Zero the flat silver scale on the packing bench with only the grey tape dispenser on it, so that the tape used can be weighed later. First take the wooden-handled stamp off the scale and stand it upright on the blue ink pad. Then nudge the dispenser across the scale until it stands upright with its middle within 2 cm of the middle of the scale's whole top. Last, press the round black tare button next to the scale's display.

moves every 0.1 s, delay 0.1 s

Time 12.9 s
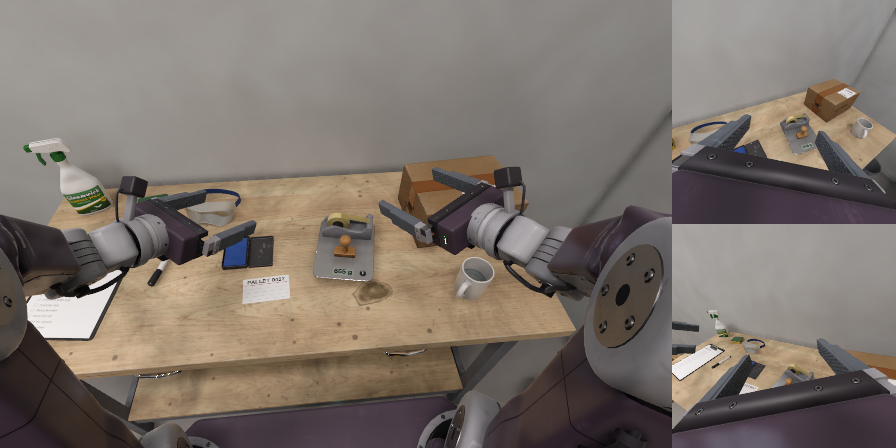C549 R531607360450533580582488556110e545540264 L450619359544548576583511446110e442542268

hold
R500501500 L500499499
R500504500e500504500 Le502503496
R500508499e500509499 L500499500e504508493
R500512499e499514499 Le505512491
R500515499e500516499 Le506514489
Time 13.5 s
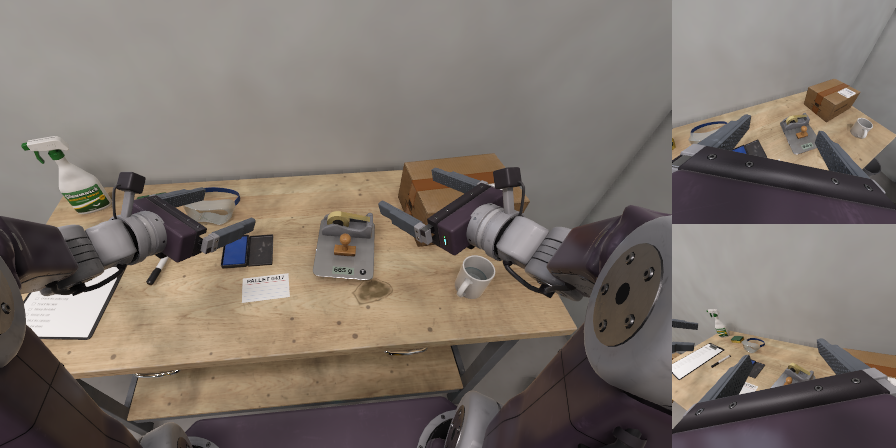C549 R531607360450533580582488556110e545540265 L449617359543548576583511446110e443541266

R500517500e500518500 Le507516488
R501518500e500520499 Le507518488
R501519500e500520499 Le506518489
R500518499e500519499 Le505517491
R500516499e500516500 Le504515492
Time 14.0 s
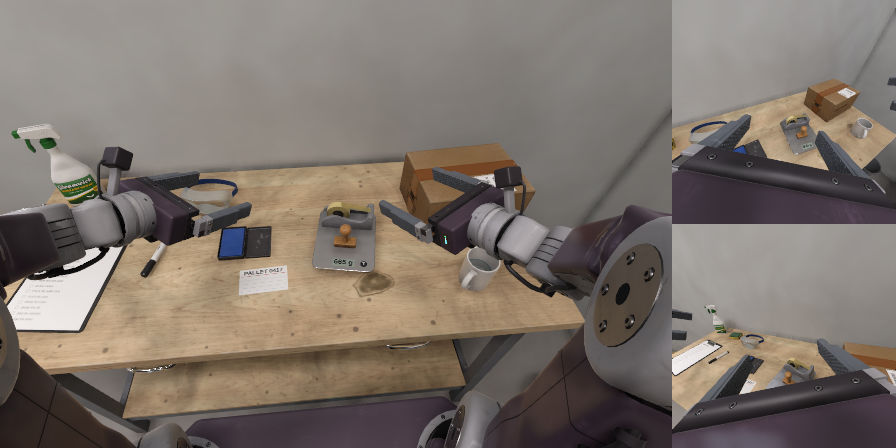C549 R532607360450533580582488556110e545539265 L449607359543548576583511446110e446540261

R500512500e500513500 L500500500e503513494
R500509500e500510500 Le502509496
Re500505500
hold
R500500500 L500500499
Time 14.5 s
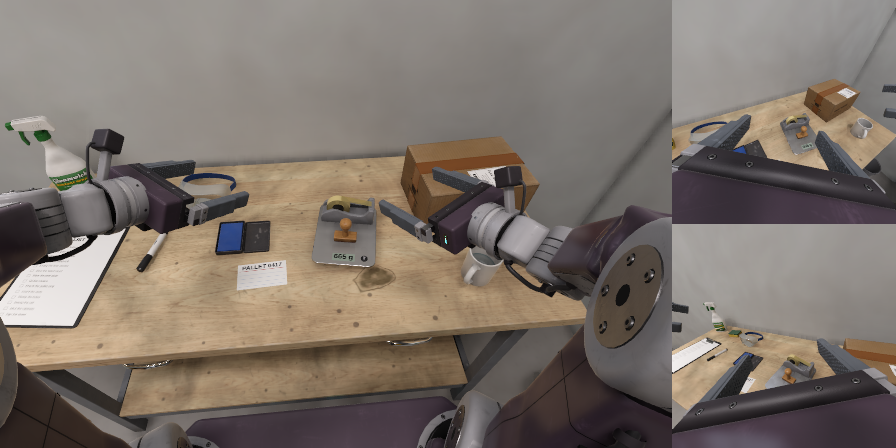C549 R531606360450532580582488556110e545540264 L450602359543548576583511446110e447540258

hold
hold
L500500500500500500497
L502502501501502502500
L505504503502505504495
L509508506504508507500
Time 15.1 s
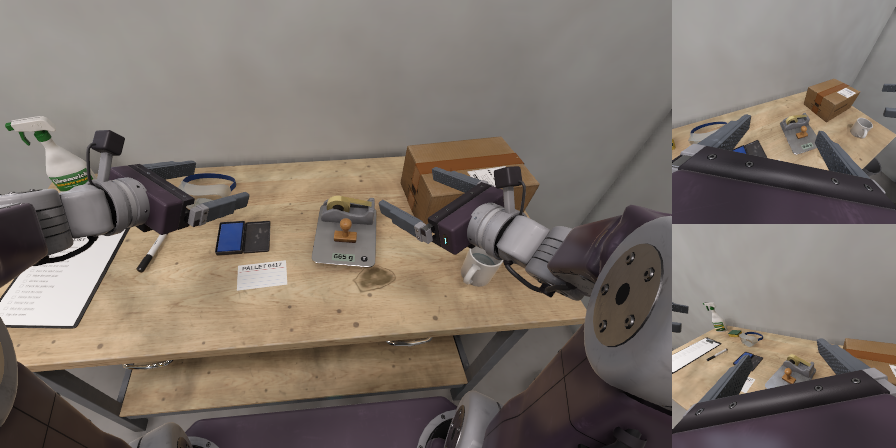C549 R531607360450533580582488556110e545540265 L450602360544548576583512445108e447540258

L512510508505511509500
L514512509506513510500
L515513509507514511495
L515514509507514512500
L515514509507514512500
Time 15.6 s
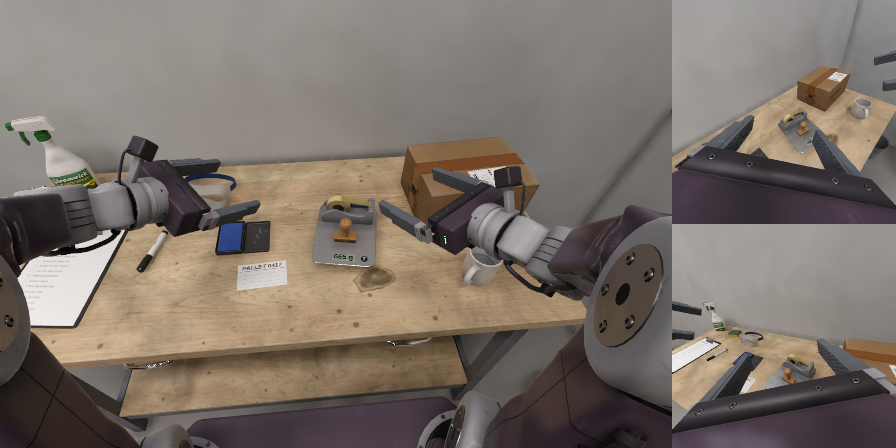C549 R532607360450533580582488556110e545540265 L456608364551549571567530432100e444541266

R500500499 L515513509507514512500
L515513509507514512495
L515513508507514512500
L515514508507514511500
L515514509507514511500
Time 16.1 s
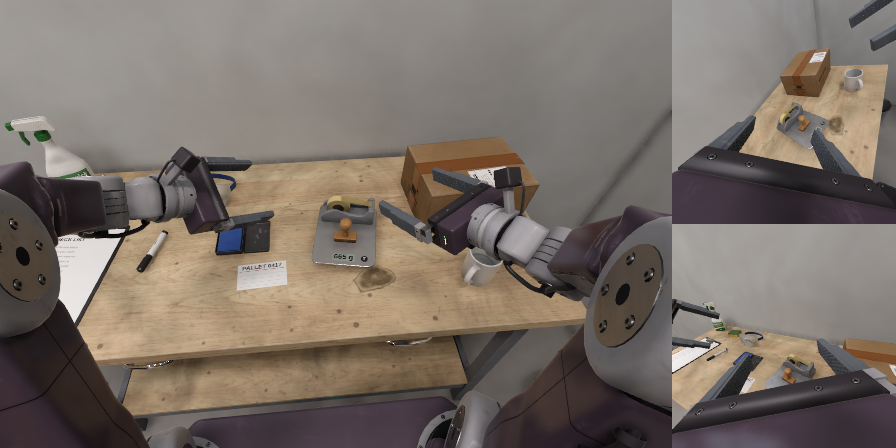C549 R531607360450533580582488556110e545540264 L464615369557552563538551423095e442544276

L514513509507514512496
L514513509506514512500
L514513508506514511497
L514514508507514511500
L514514509507514512500
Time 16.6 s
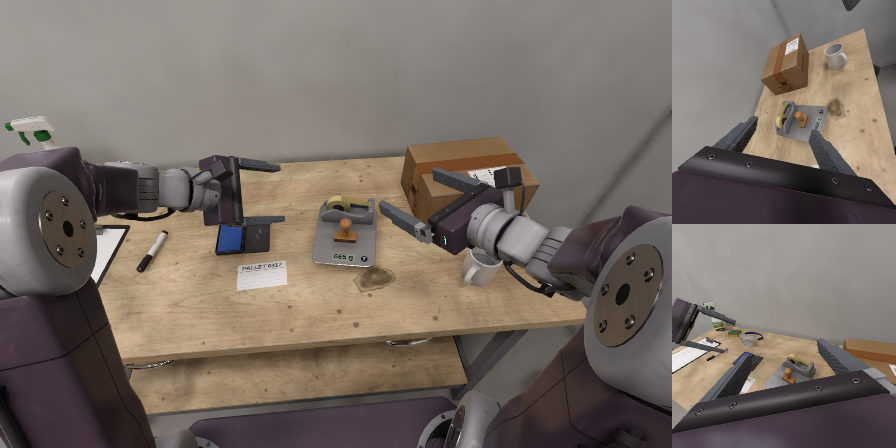C549 R531607360450533580582488556110e545540264 L472623374561558554506565424088e442548285

L514514509507514512500
L514513509507513512495
L514513508507513511500
L514513508507514511500
L513514509507514512500
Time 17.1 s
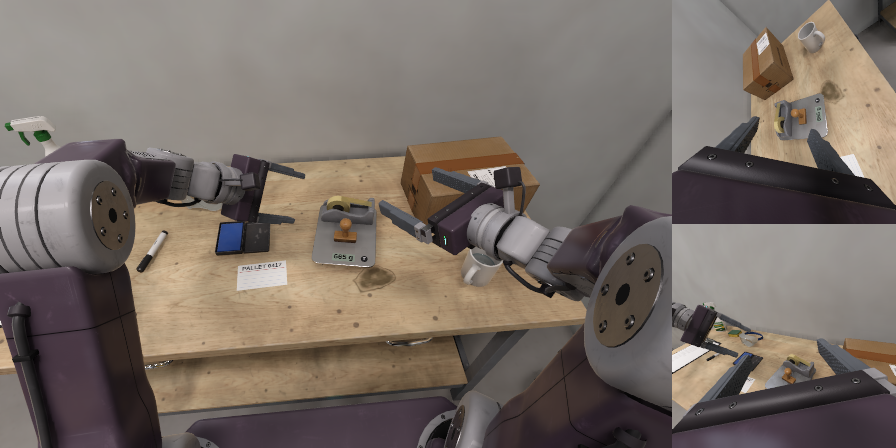C549 R531607360450533580582488556110e545540264 L480631379561565546473571436083e445553294

L513514509507514512496
L513513509507514511500
L513513509507514511497
L513514509507513512500
L513514508507513512500
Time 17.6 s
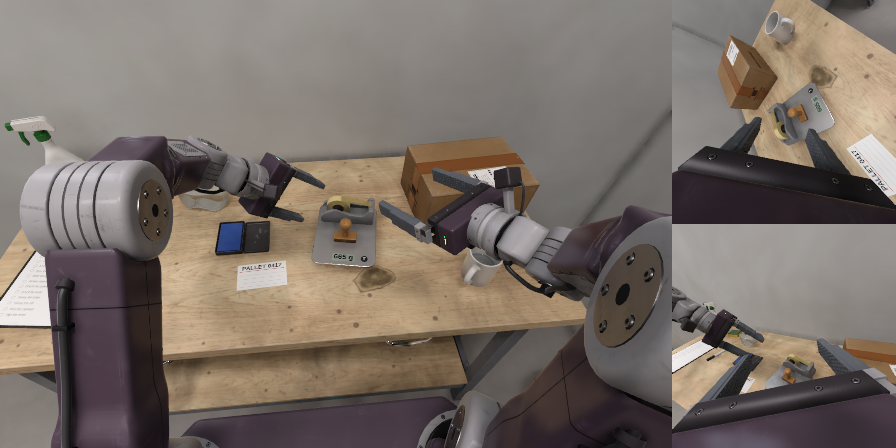C549 R531607360450533580582488556110e545540264 L487638384557572539443569456076e449559301

L513513509507514512500
L513513509507514512495
L513513509507514511500
L513513509507514511500
L512513509507514512500
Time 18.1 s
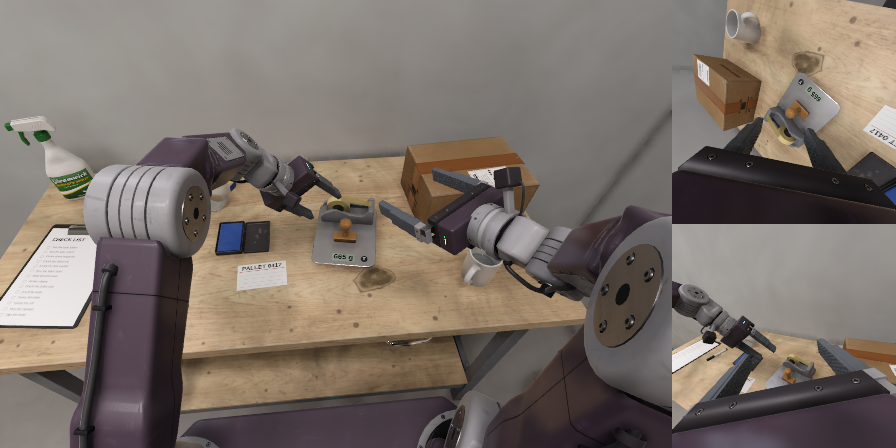C549 R531607360450533580582488556110e545540264 L494646389550579534421558482071e454566308

L512513509508514512495
L512513510508513511500
L513513510507513511500
L513513509507514512500
L512513509507514512500
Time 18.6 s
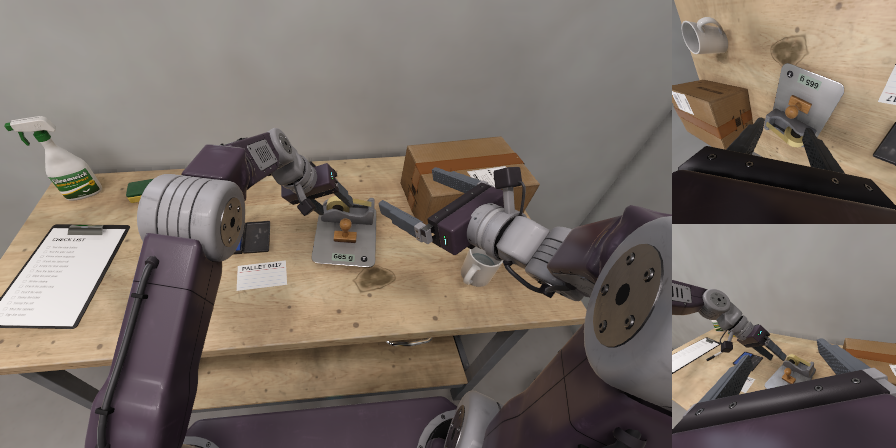C549 R531607360450533580582488556110e545540264 L501654395541585533409540510066e461574313

L510514509507514512500
L509515508507513511497
L506515506506510509500
L503513503504507506500
L501508501
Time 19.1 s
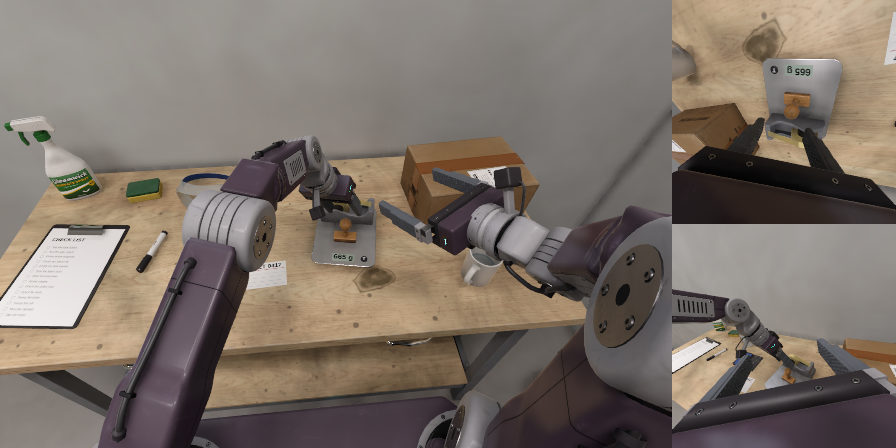C549 R531607360450533580582488556110e544540264 L506662399532589534409519536065e467584317

L500503500501501501500
hold
hold
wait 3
L499499498
hold
